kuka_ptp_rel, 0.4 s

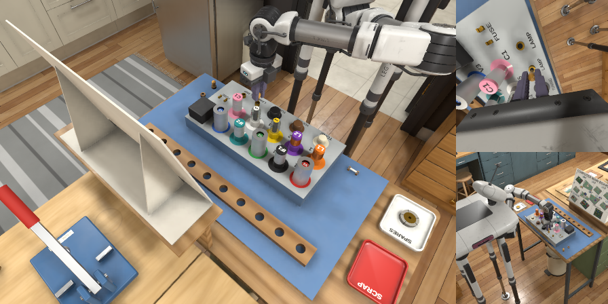R joints -58 108 80 134 70 84 -155, 566 -71 964, 0 0 -100, -98 20 0, 13. Torso joints 613. Base. Camera 1123 299 1572, -45 -39 -80, -66 75 0

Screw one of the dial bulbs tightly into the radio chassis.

PTP_REL {A1 0.14, A2 -0.42, A3 1.31, A4 0.43, A5 1.22, A6 -0.74, A7 -0.27}
GRIP(9.1)
